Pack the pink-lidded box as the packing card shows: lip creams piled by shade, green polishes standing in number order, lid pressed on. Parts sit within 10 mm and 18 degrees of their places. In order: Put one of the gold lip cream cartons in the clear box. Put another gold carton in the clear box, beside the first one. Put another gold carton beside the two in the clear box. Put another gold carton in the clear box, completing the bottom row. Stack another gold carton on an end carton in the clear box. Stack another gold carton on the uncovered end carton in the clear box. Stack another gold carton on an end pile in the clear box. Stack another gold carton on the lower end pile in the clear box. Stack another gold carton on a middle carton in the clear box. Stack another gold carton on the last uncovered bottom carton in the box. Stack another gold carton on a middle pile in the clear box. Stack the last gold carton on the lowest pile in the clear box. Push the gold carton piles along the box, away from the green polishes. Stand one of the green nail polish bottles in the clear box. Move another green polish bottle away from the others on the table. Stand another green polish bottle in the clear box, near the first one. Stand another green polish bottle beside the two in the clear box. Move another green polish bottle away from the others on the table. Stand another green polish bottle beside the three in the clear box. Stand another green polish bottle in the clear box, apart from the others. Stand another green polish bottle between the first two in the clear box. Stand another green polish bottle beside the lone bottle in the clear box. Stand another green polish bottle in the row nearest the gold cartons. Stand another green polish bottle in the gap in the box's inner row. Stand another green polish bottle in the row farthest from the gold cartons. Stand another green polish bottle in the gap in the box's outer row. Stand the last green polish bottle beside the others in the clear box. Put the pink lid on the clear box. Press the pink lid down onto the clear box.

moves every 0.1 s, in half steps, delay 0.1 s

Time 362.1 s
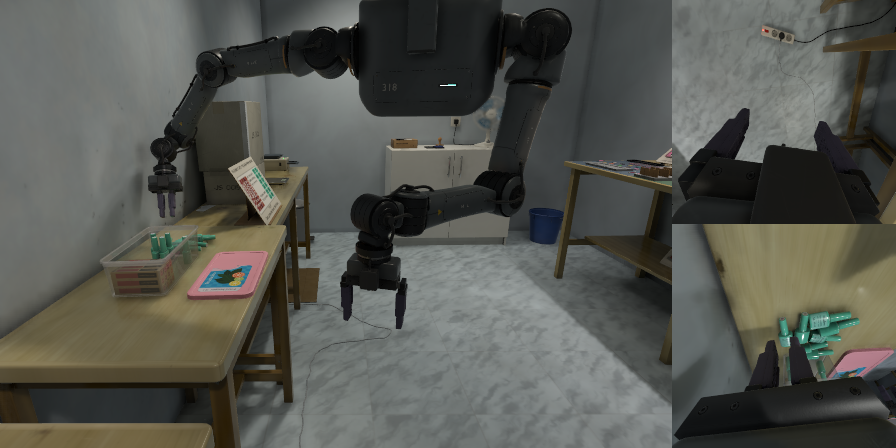C517 R361579543509592461598500522019e413469544 L515599416500600500405500531094e591546465

R502528493
R504544491500502500500
R503552489500504500500
R503548489
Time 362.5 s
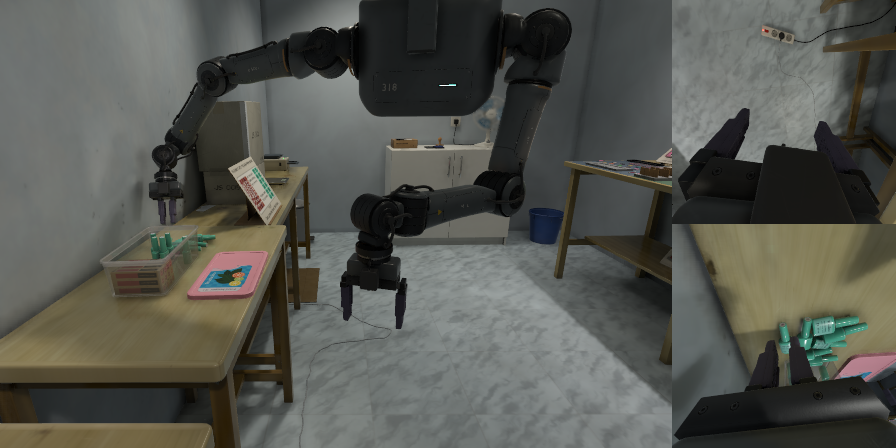C517 R362586541508592461598500520019e413475543 L514599416500600500405500531094e591546465

R503540489
R501532489
R501530487
R501522489
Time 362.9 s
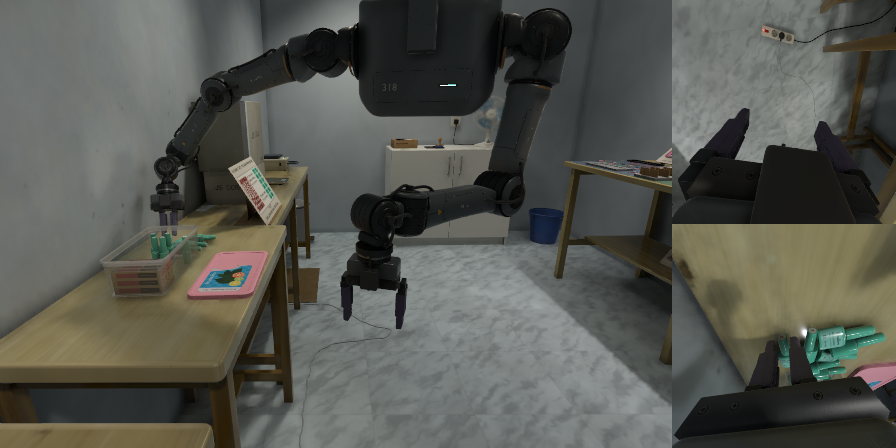C517 R362595539508592461598500519019e415485543 L515599416500600500405500531094e591546465

R501514496
R500506498
hold
hold
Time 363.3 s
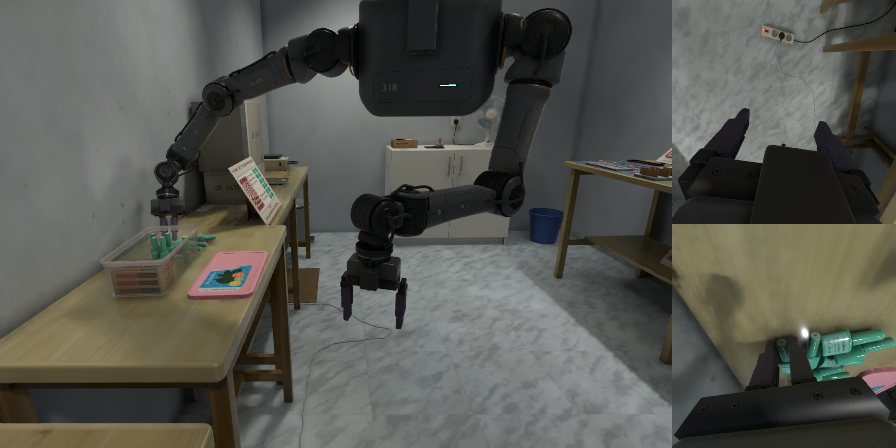C517 R363598537508592461598500519019e416488542 L515599416500600500405500531094e591546465

hold
hold
R500500500498500500497
R500500500498500500496
R500500502
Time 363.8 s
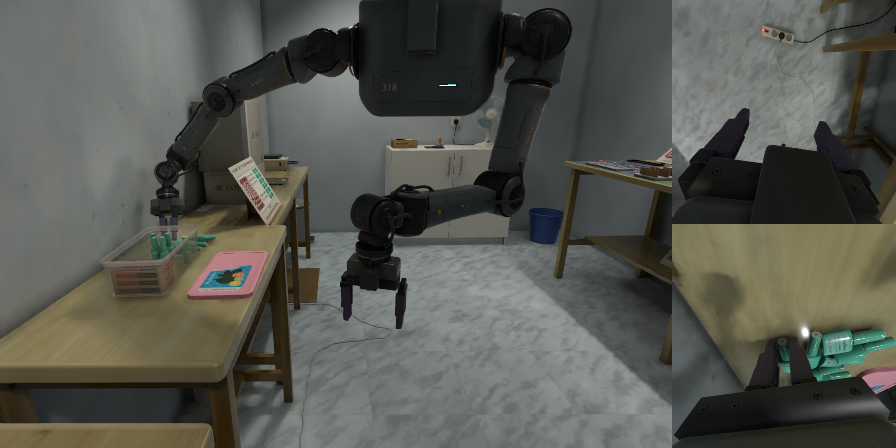C517 R363598537508591460598500520019e416489542 L514599416500600500405500531094e591546465

hold
hold
R500500500502500500497
hold
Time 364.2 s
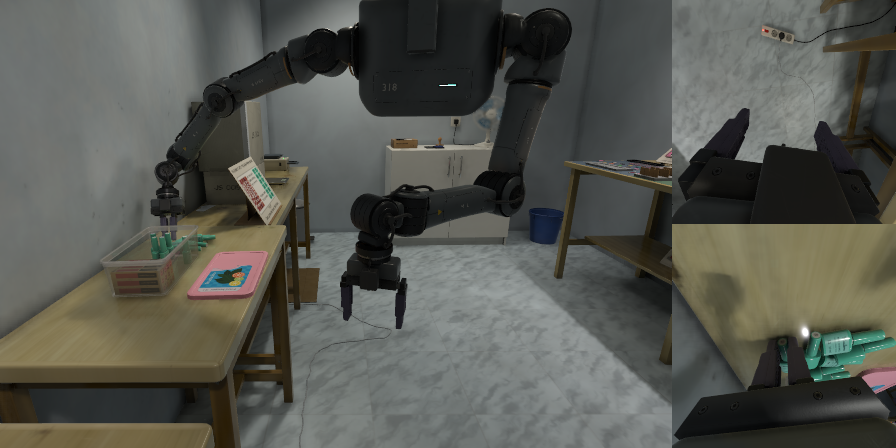C517 R363598537508591460598500519014e416489543 L515599416500600500405500531094e591546465

R500500500500500500500
R500500500
hold
R500500500500500500496
R500500500500500500509
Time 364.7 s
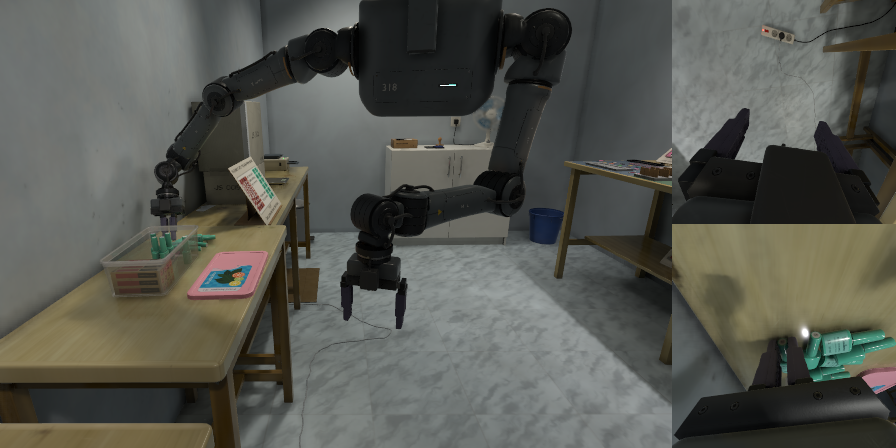C517 R363598537508591460598500519014e416488542 L515599416500600500405500531094e591546465

R500488498
R498468499
R494444501502500501500
R499424502
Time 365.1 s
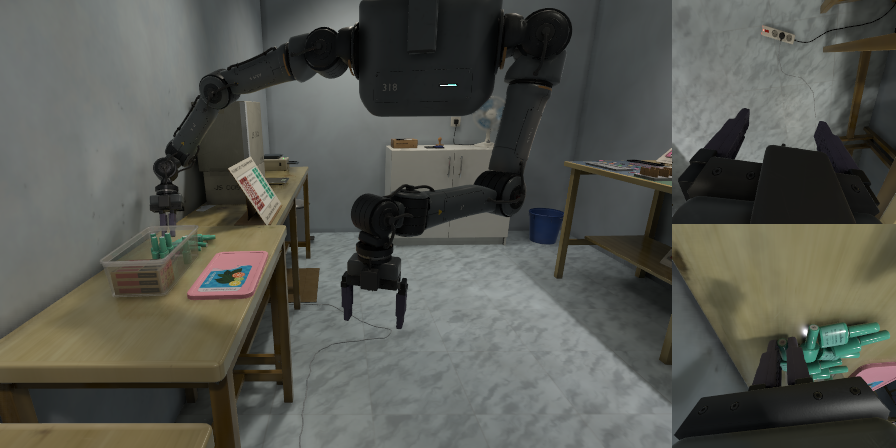C517 R362594537508591460598500519014e414483542 L515599416500600500405500531094e591546465

R505410503504498499500e504366534 Le498500500
R508402498504492501500e512382522
R509404485509474510500
R513416468514446521500
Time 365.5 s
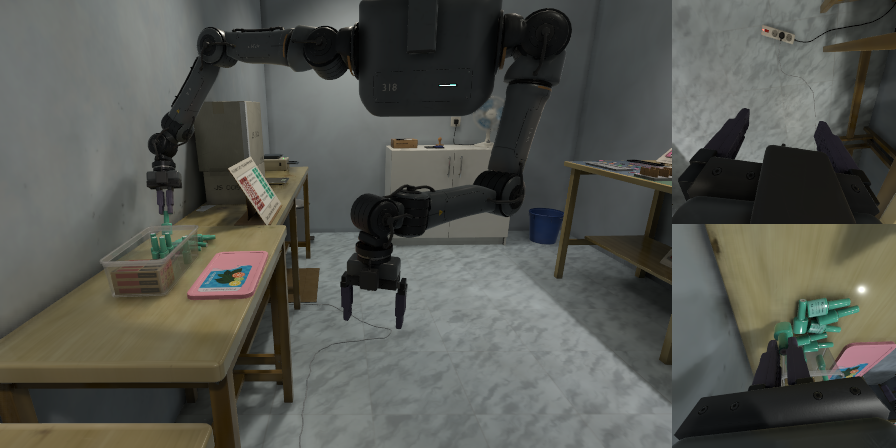C517 R363573537507593464597502524014e414455547 L515600416500600500405500531094e591546465

R517430454517422527500
R522446447521406528500
R525462444523398527500
R526476446524400521500
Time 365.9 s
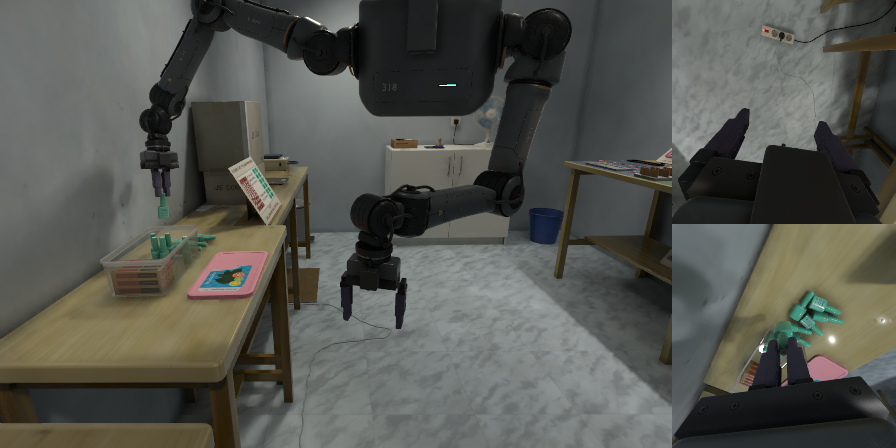C517 R367559527504598481563512577014e417433537 L514599416500600500405500531094e591546465

R521486453522410513500e505466406
R517494463517426508500e504480418
R512500472512448505500
R506500484507472502500
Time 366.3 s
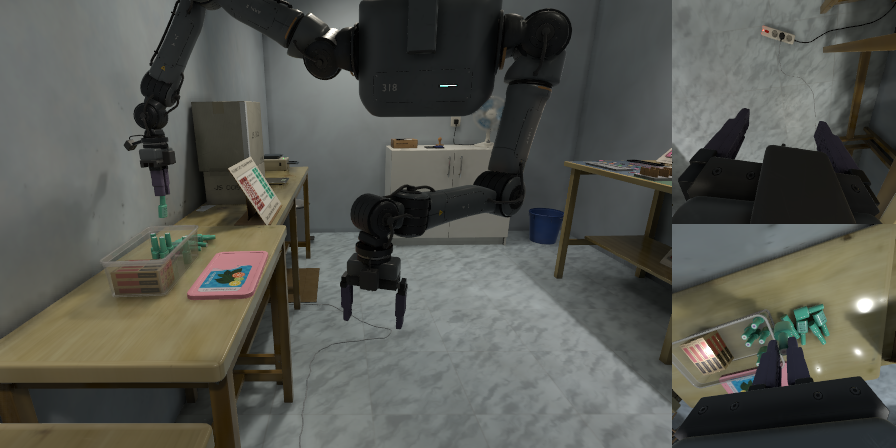C517 R372556518500600498505502600014e418424517 L515599416500600500405500531094e591547465

R503500495502488501500
R500498500500496500500
hold
hold
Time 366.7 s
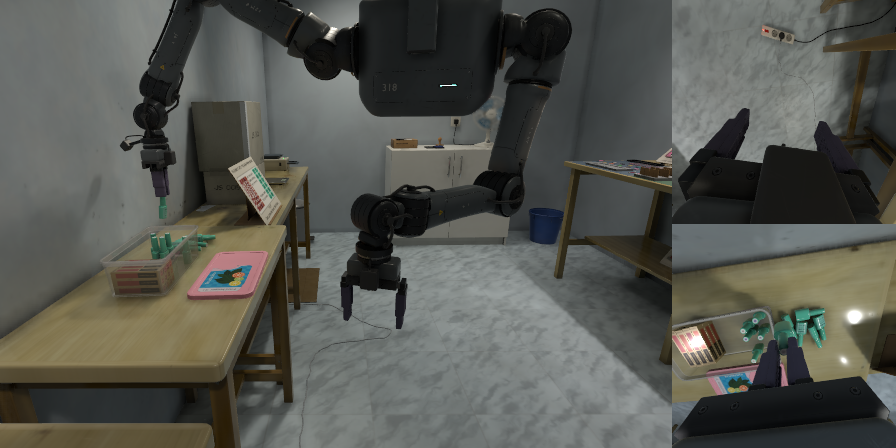C517 R372556517500600500496500600014e418423513 L515599416500600500405500531094e591546465

hold
hold
R500500485501500498500
R502500467502500493500
R503498448501502489500
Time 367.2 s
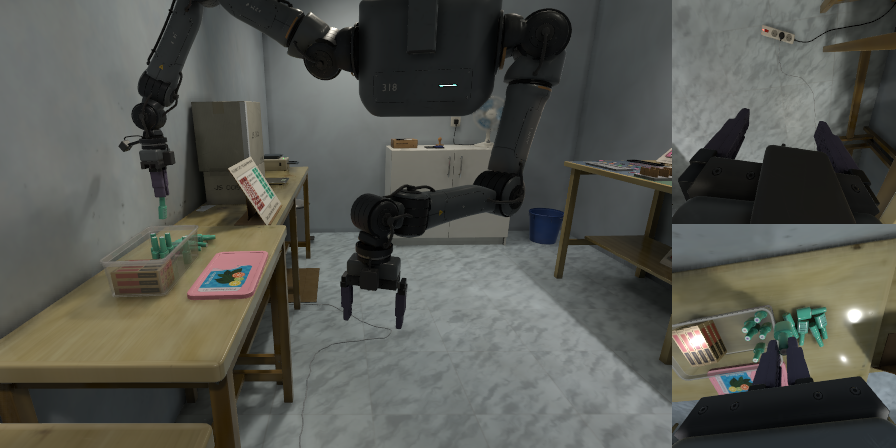C517 R373556514502600500496500600014e418423512 L515599416500600500405500531094e591546465

R503500439500502485500
R502510450501502487500
R502520468500500492500
R503526487
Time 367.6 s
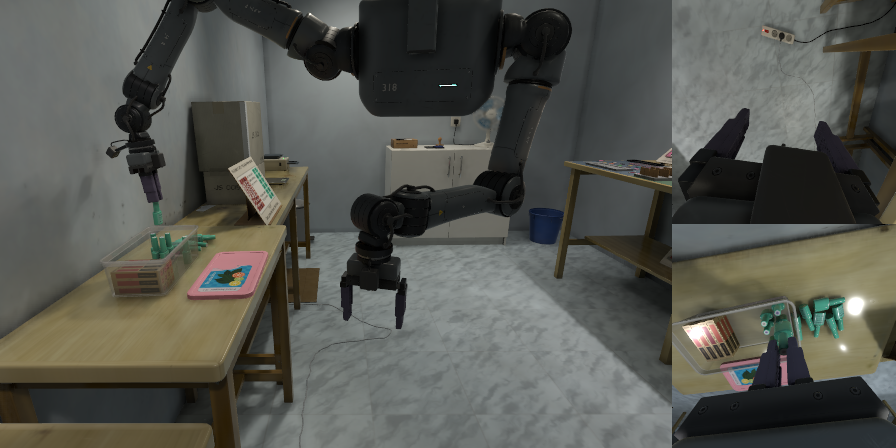C517 R373558503511599501497499600014e417426509 L514599416500600500405500531094e591546465

R501532498
R500544500
R500554500
R500554500e484544496
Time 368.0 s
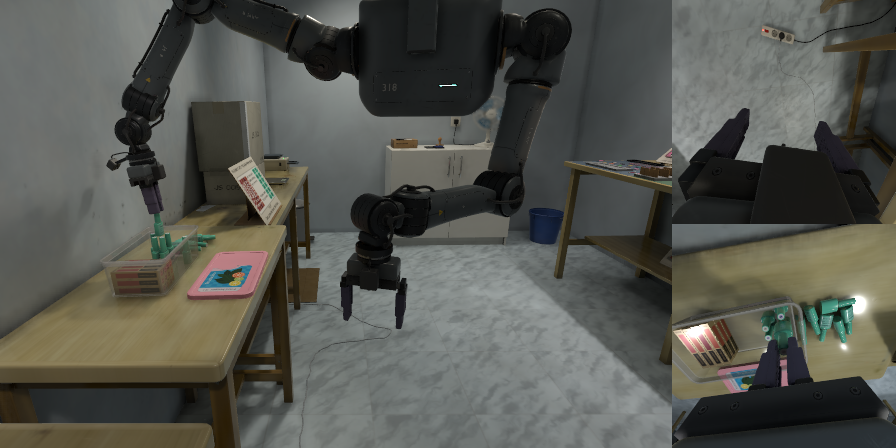C517 R373566502512599501497500600014e414433509 L514599416500600500405500531094e591546465

R500548500
R500544500
R498540500
R500534500
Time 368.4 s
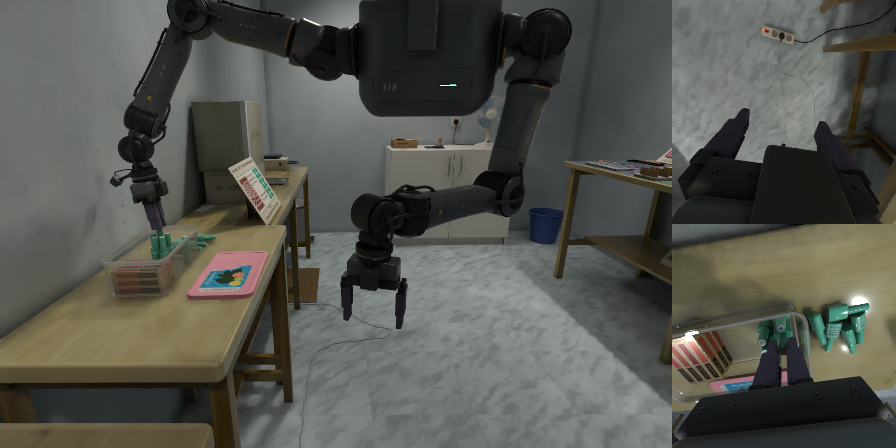C517 R373577502512599501497500600014e411442509 L515599416500600500405500531094e591546465

R500528498
R500520498
R500512500
hold
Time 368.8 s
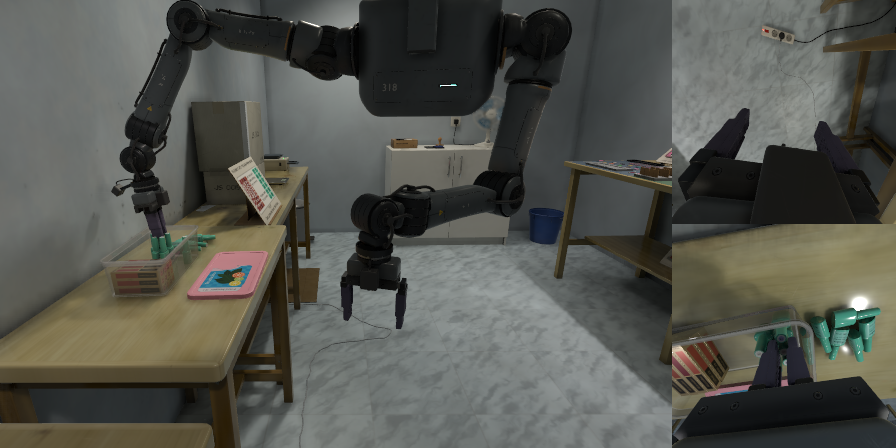C517 R373583502512599501497500600014e409448509 L515599416500600500405500531094e591546465

hold
hold
R500502502500500500514
R500502500500500500506
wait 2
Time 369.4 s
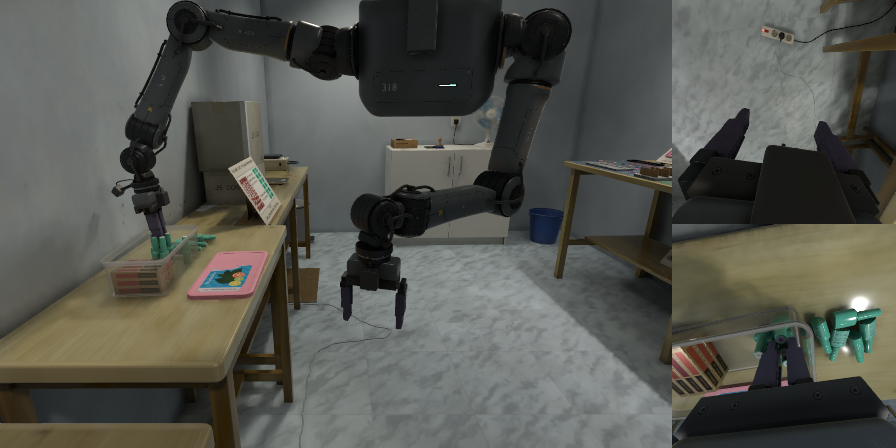C517 R373583502512599500497500600014e409449509 L514599416500600500405500531094e591546465

hold
R500500500500500500497
hold
hold
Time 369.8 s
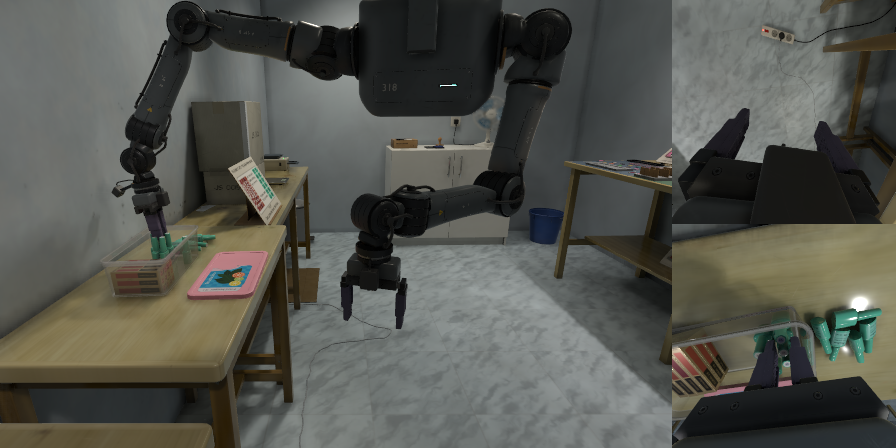C517 R373583502512599501497500600020e409449509 L515599416500600500405500531094e591546465

R500490500
R500472498500500500497
R501450496500502500500
R502428493500506502500
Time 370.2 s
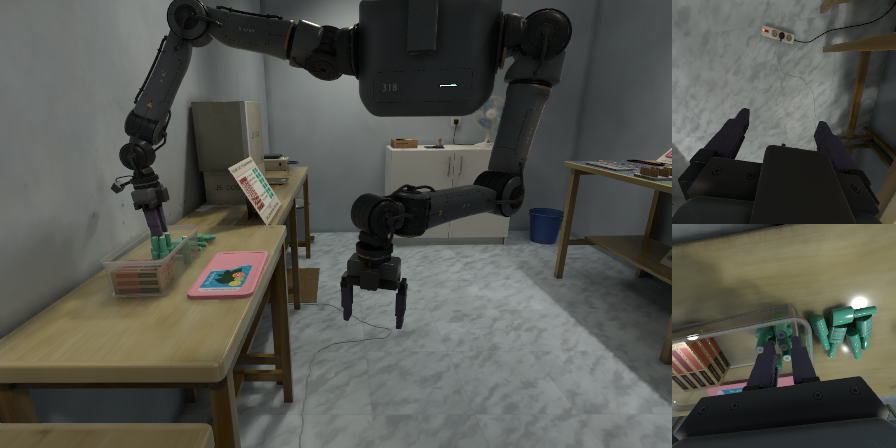C517 R373579502511599500497500600023e410446509 L515599416500600500405500531094e591546465

R512430505501530506496e523428509
R524454529501566512500e521436536
R535482547498588517500e517456558
R538500552496596517500e514472563
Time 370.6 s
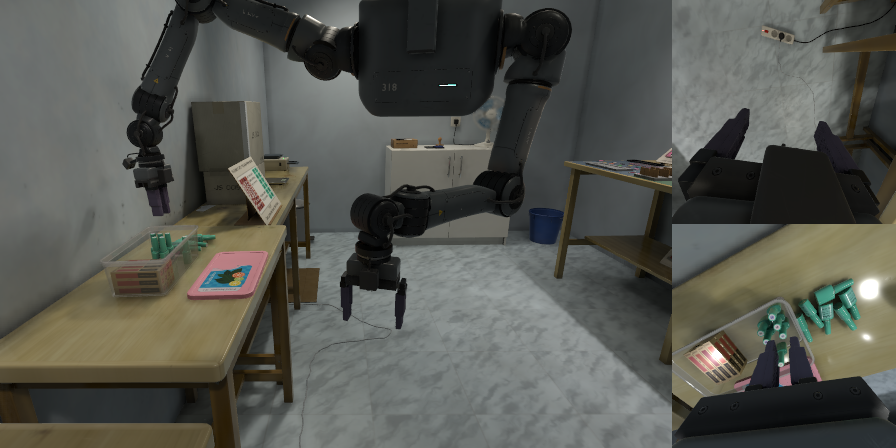C517 R377566505504600498531501595019e414432513 L514599416500600500405500531094e591546465

R538508552491598515500e513482559
R537508550487596516500e512488555
R536508551483596515500e511492551
R536510551479596514500e509498545
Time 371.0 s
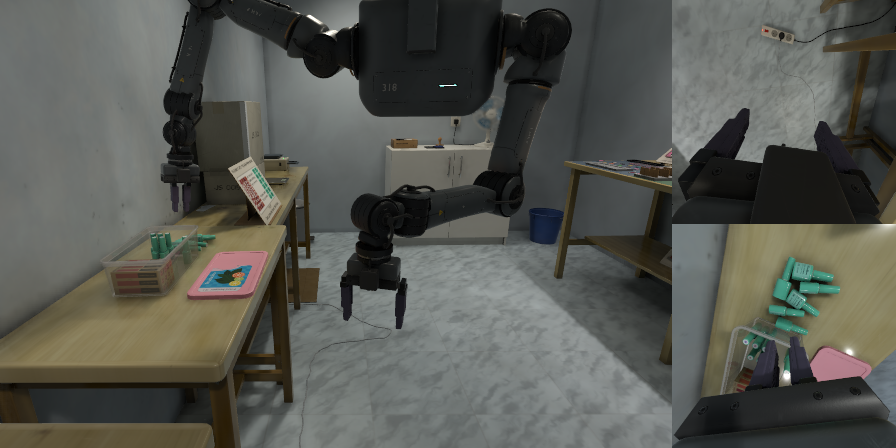C517 R385568517488599493586514548019e417427526 L514599416500600500405500531094e591546465

R538512552476594510500e506506542
R537514550471594509500e504512540
R535520549468594510500
R535526549465592509500
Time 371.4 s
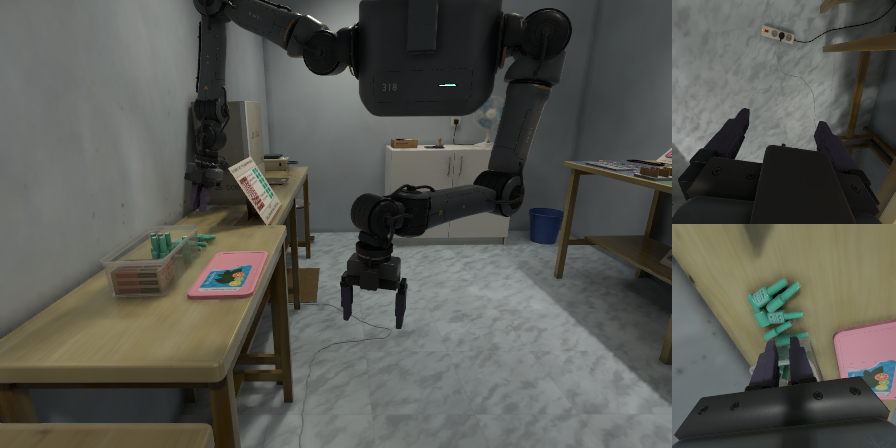C517 R393570528472595488594524475019e419427536 L515599416500600500405500531094e591546465

R536528546463588507500
R534528545460582506500
R528526538462570505500
R522520530470552503500
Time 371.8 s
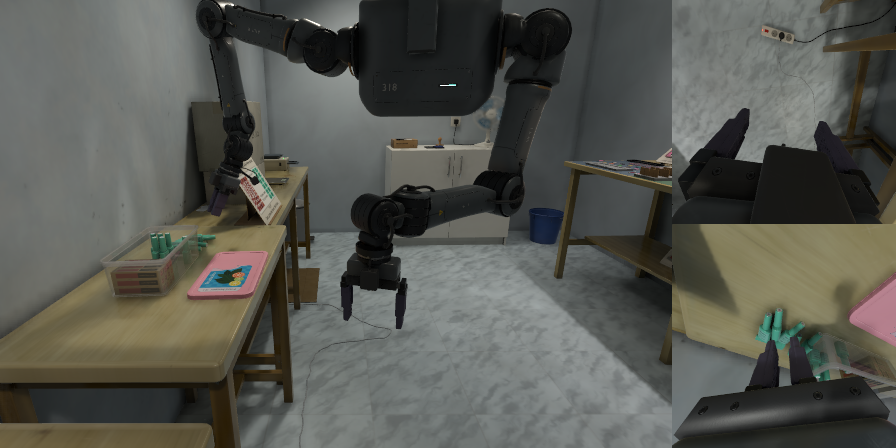C517 R401577538458590484556512418019e417438543 L515599416500600500405500531094e591546465

R515514519480534501500
R507508511490518501500
R501502504496508501500
R500500500
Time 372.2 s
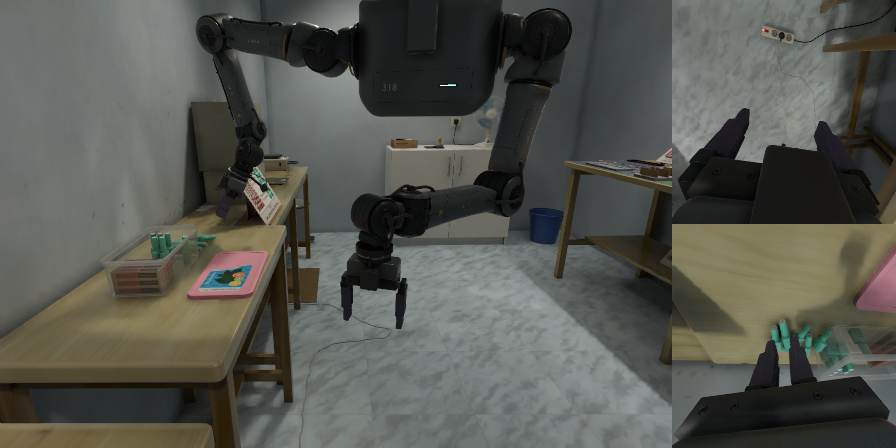C517 R404579542454587483536500407019e415446545 L515599416500600500405500531094e591546465

hold
hold
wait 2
R497500495496504493500
R493500487494512485500
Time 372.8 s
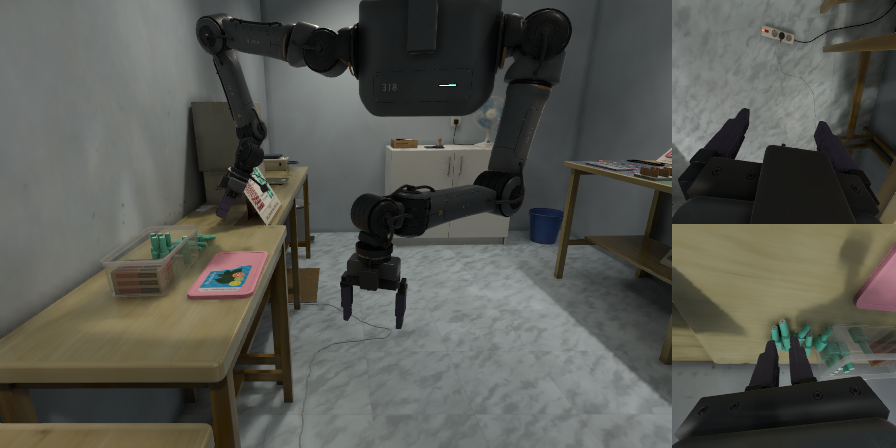C517 R404579542453587483535500406019e415446545 L515599416500600500405500531094e591546465

R488500476492518477500
R486500470491522471500
R484500471492526467500
R484500469493528465500
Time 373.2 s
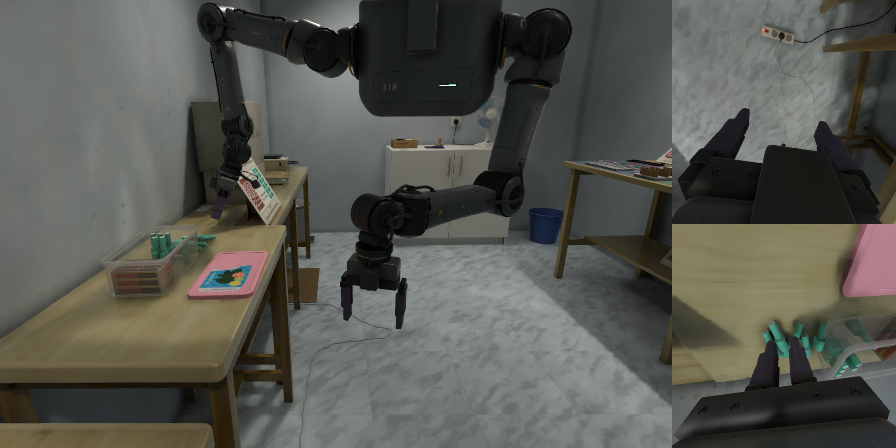C517 R401579537468593482519488403019e417440545 L514599416500600500405500531094e591546465

R482498469493528465500
R484498469496528466500
R487500474497524472500
R491500480499518480500
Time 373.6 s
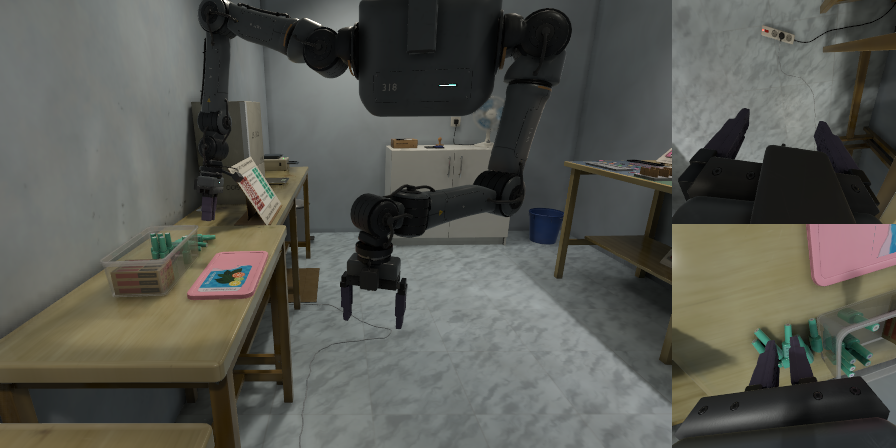C517 R397579530489598483494482402019e418436545 L514599416500600500405500531094e591546465

R495500489500510485500
R499500494500504494500
R500500498500502498500
hold
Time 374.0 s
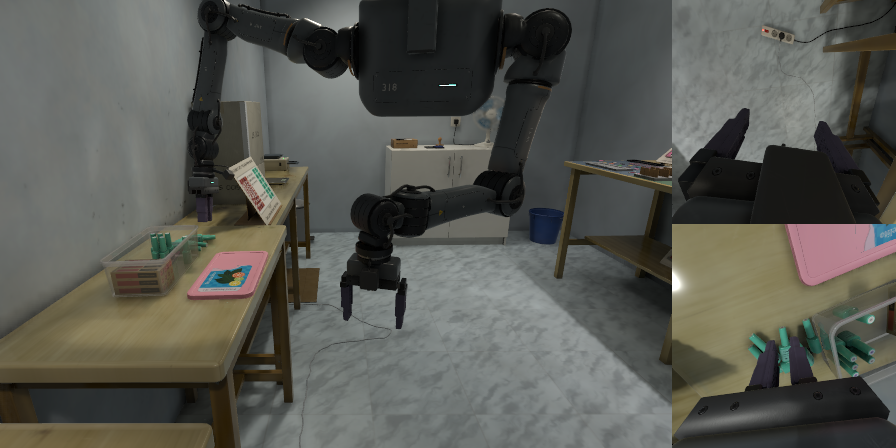C517 R397579527496599483486483403019e418437545 L514599416500600500405500531094e591546465

hold
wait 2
R500514498
R499528496
R499544496
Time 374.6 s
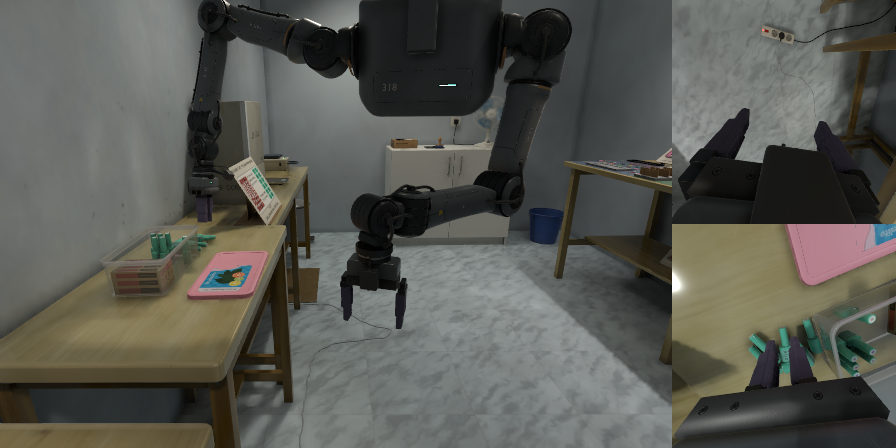C517 R396579528496599483485483403019e417438545 L515599416500600500405500531094e591546465

R497554497500500498500
R499550494
R499540494
R499534494
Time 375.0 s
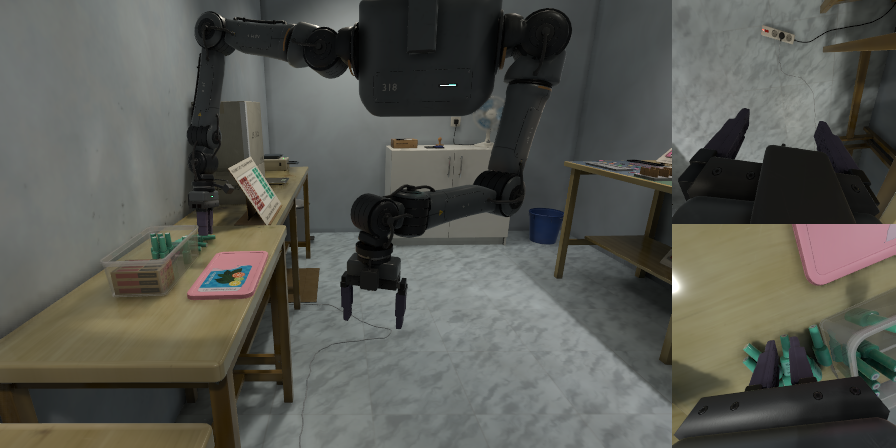C517 R396591527498599483485483403019e414448544 L515599416500600500405500531094e591546465

R499532494
R501524496
R500514498
hold
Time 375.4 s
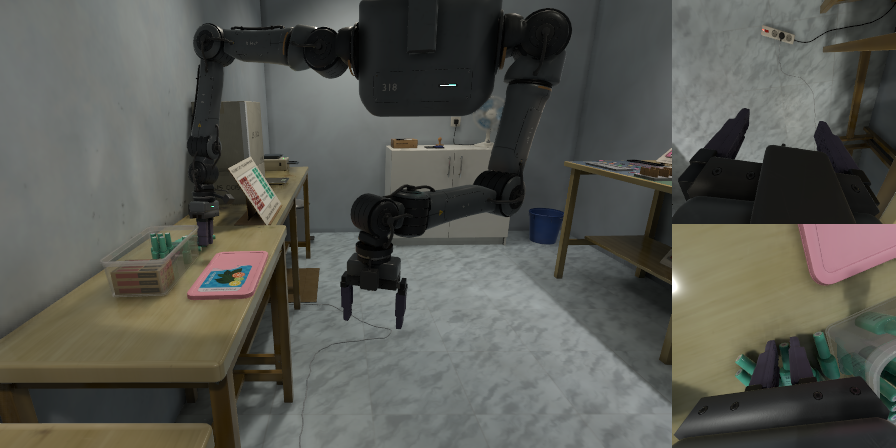C517 R396598525498598483485483403019e413455544 L515599416500600500405500531094e591546465

hold
R500500500
hold
R500500500500500500496
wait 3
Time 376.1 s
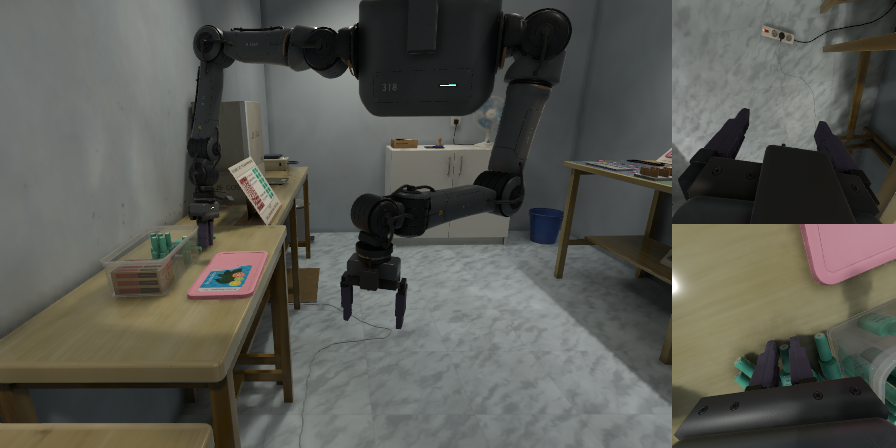C517 R396598525497599483485483403019e413455543 L515599416500600500405500531094e591546465

hold
R500500500500500500496
hold
R500500500500500500496
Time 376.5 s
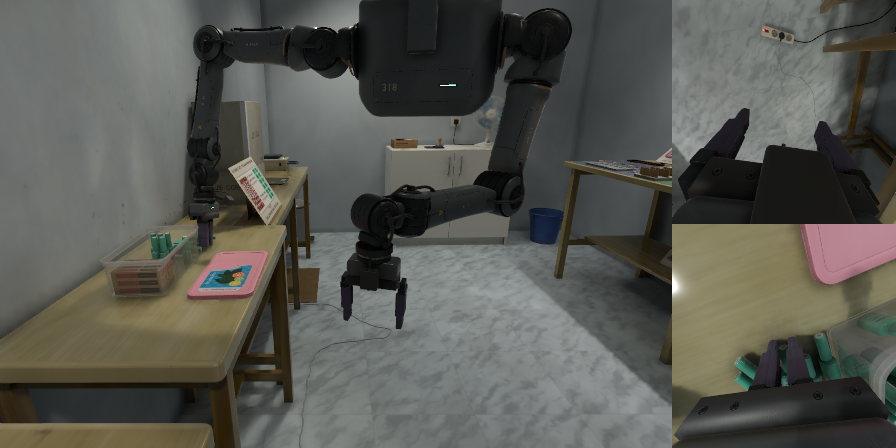C517 R396598525497599483485483403014e413455543 L515599416500600500405500531094e591546465

R500496500
R500480500
R500458498
R500430498
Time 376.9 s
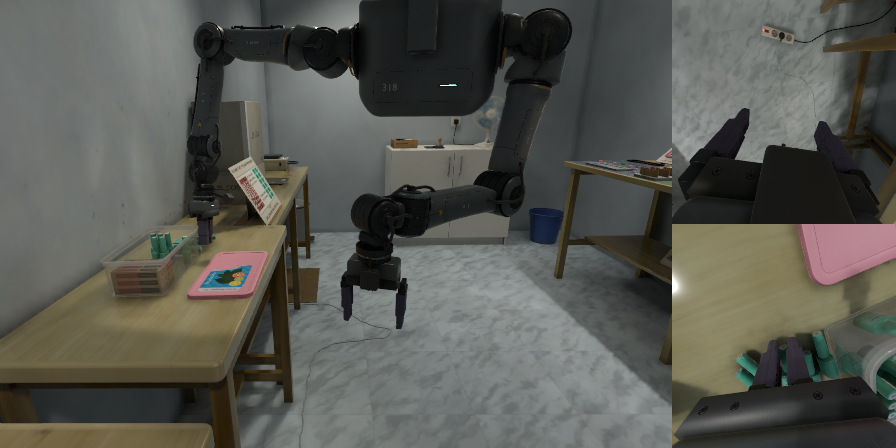C517 R396595525497599483485483403014e413454544 L515599416500600500405500531094e591546465

R500404500
R500388502
R505388503500494500500
R528412512502464500500e536416487
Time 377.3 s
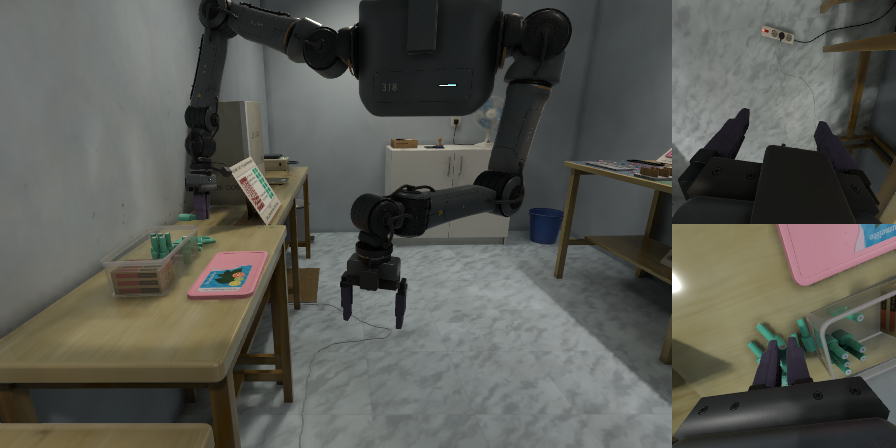C517 R396574526497599483486483402014e419435545 L514599416500600500405500531094e591546465

R554448526501432498500e523442476
R571494536500412498500e502480475
R573532537500408498500
R554572526500432498500
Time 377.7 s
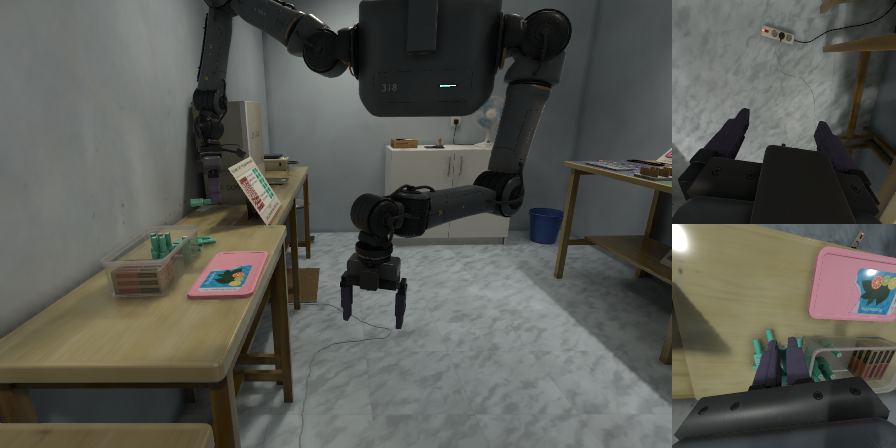C517 R408566532506599485537483409014e424422541 L514599416500600500405500531094e591547465

R528596514500466500500
R510590506500488500500
R502572501
R498556500
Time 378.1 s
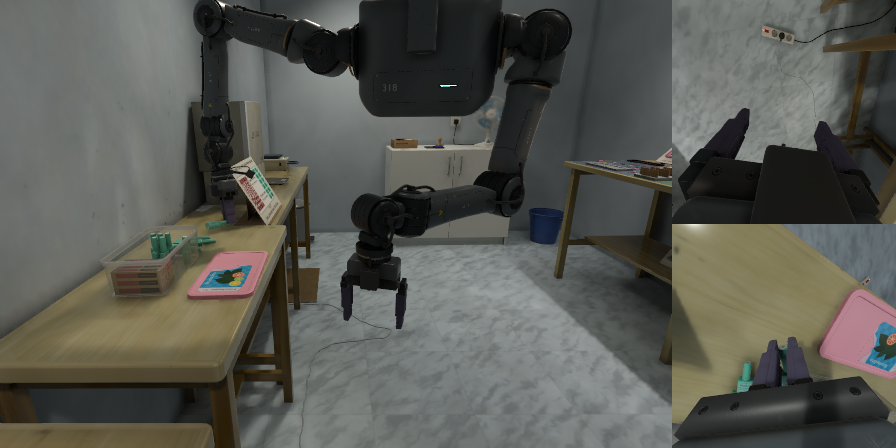C517 R414585534511598486558482421014e416438541 L515599416500600500405500531094e591547465

R498548500
R500542500
R500538498
R500526498
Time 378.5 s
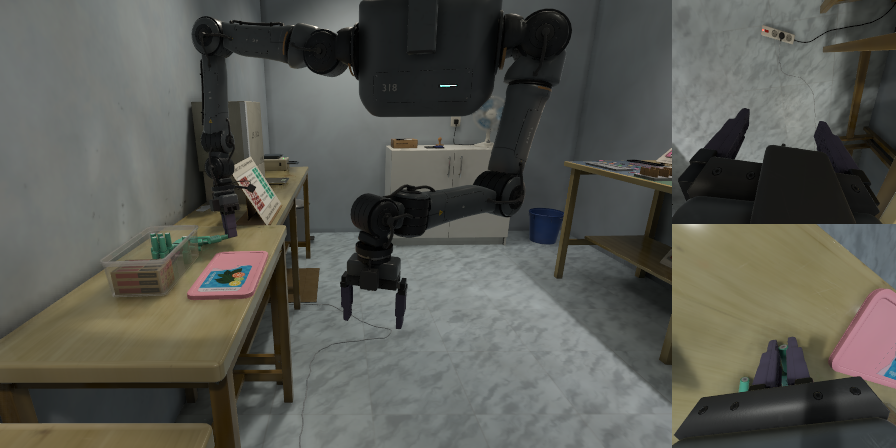C517 R414595534511598486558483420014e413450542 L515599416500600500405500531094e591547465

R500514500
hold
R500502500
hold
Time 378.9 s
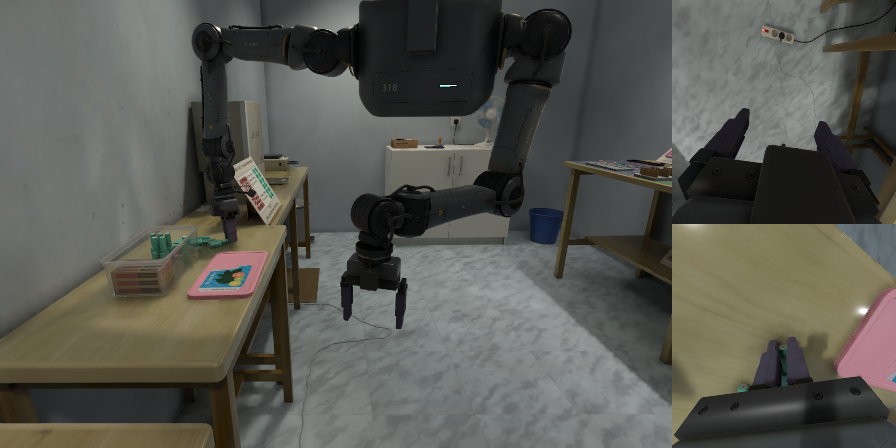C517 R414598534511599486558483420014e413453542 L515599416500600500405500531094e591547465

hold
R500500500498500500514
hold
hold
hold
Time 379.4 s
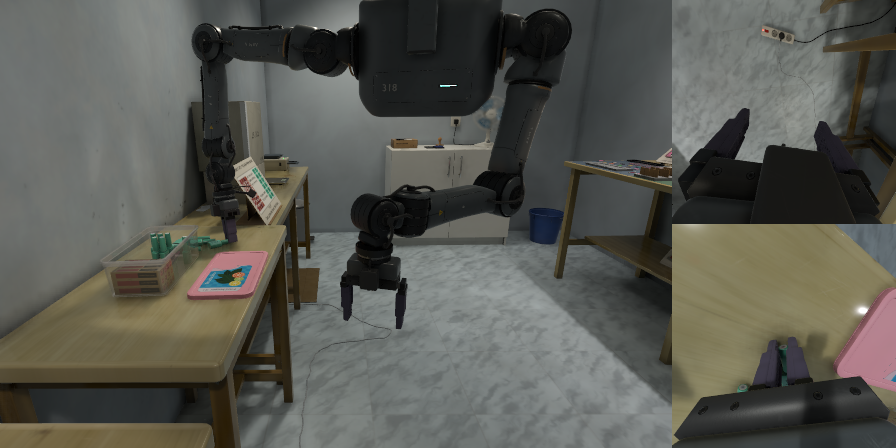C517 R414598534510598486558482421014e413454542 L515599416500600500405500531094e591547465

hold
hold
R500496500
R500480500
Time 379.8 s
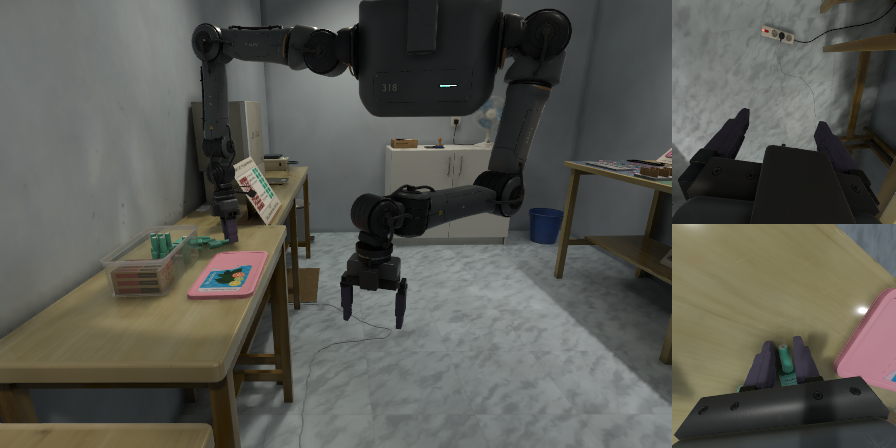C517 R414598534510598486558482421028e413454542 L515599416500600500405500531094e591547465

R500460500
R500440502500500506500
R502428501499500511500
R505444503494500524500
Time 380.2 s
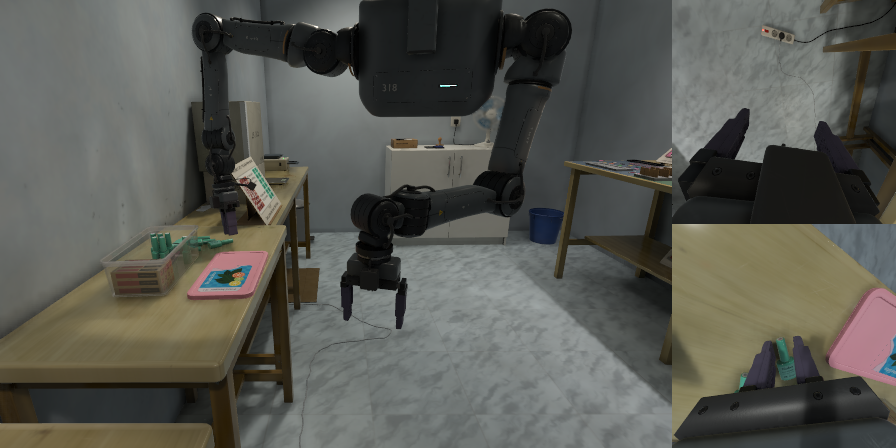C517 R414590534508599486558483421028e414445542 L514599416500600500405500531094e591547465

R508468506490502535500
R510482508489504538500
R508488506491504537500
R505492505491502531500
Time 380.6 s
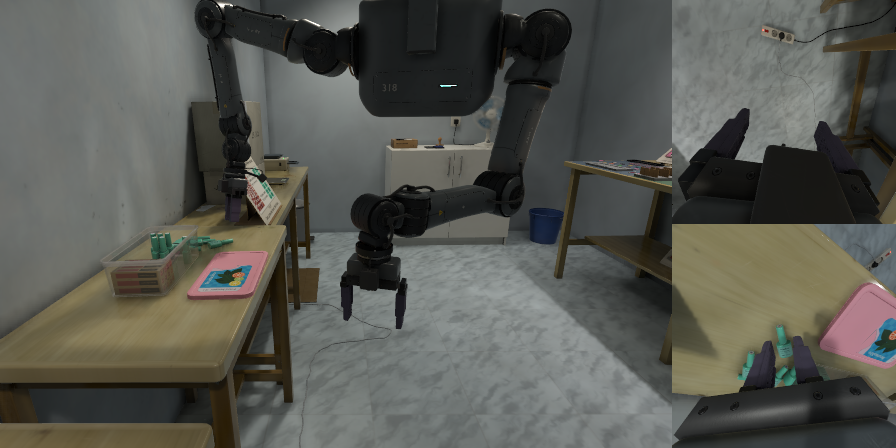C517 R415581535486597480560492420028e416439543 L515599416500600500405500531094e591547465

R503494503493502522500
R501496504497502513500
R500498502498500507500
R500500500499500502500
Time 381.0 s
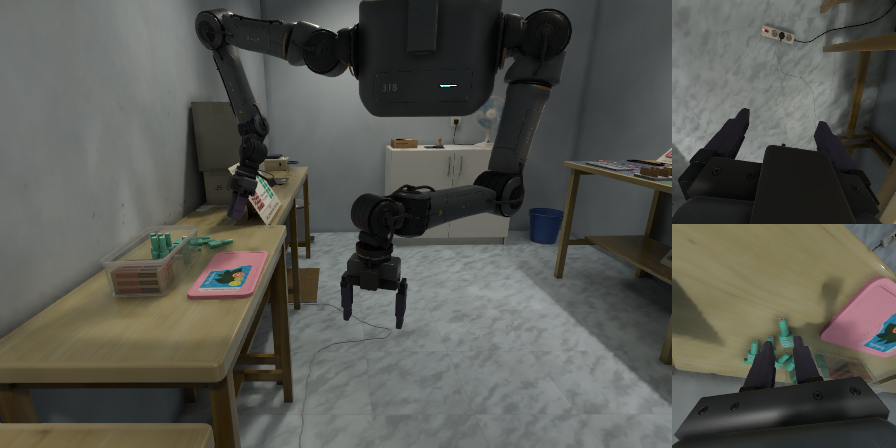C517 R416579536468592476559500420028e415444544 L515599416500600500405500531094e591547465

hold
hold
hold
hold
R500510498500500500496
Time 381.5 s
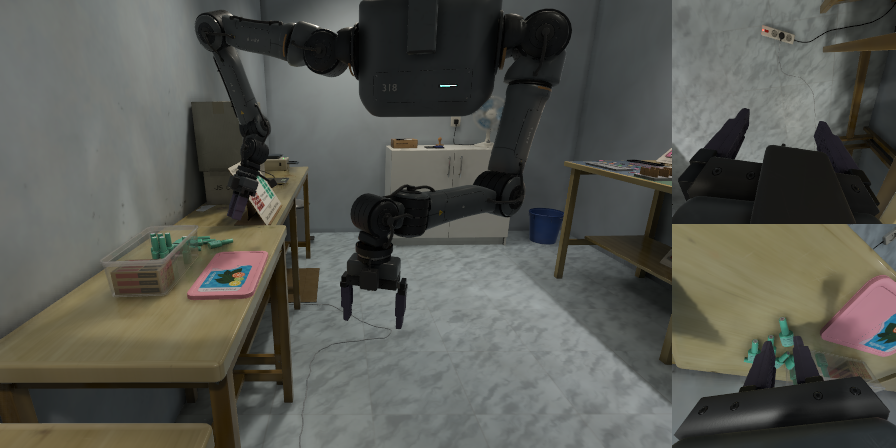C517 R416579536467591476559500420028e415445544 L515599416500600500405500531094e591547465

R497520497
R495526495500498500500
R495528495
R497530495500500500496
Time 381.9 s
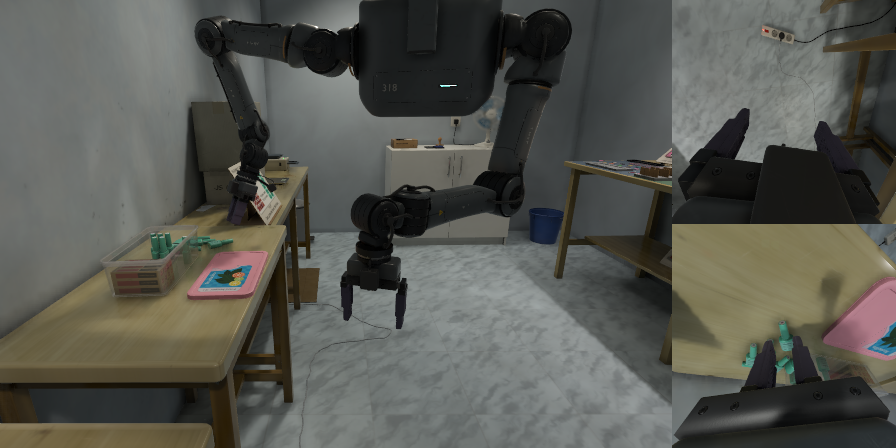C517 R415584536467591476560500420023e415448544 L515599416500600500405500531094e591547465

R495530495500500500496
R493530496
R490532494
R490534492
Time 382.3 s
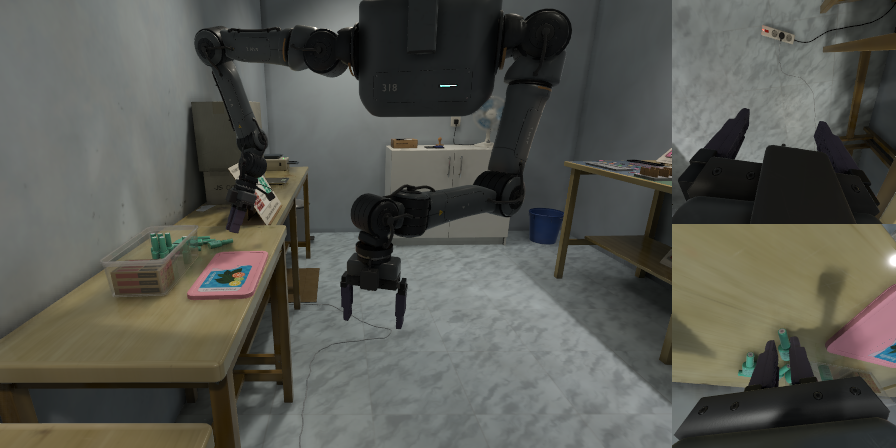C517 R414591535468591475560500420020e414454545 L515599416500600500405500531094e591547465

R490532492
R492524492
R495516495
R498508499
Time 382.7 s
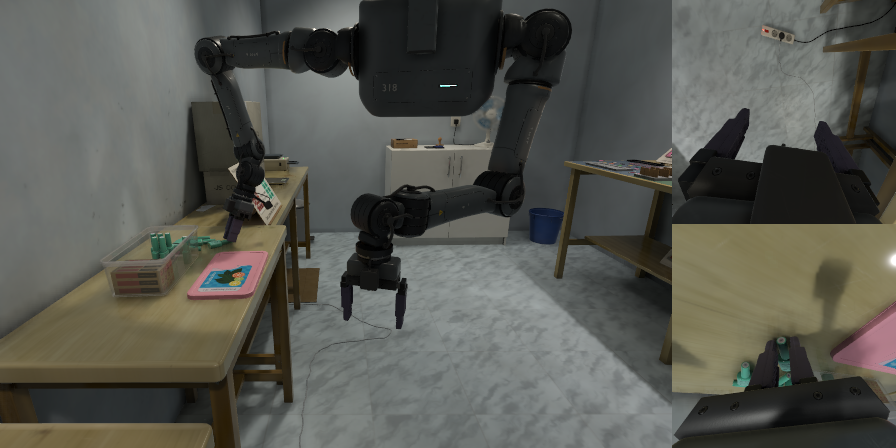C517 R412597533468591475560500420020e413460544 L515599416500600500405500531094e591547465

R498502500500498500500
hold
hold
R502500501500500500497
R502500500500500500496
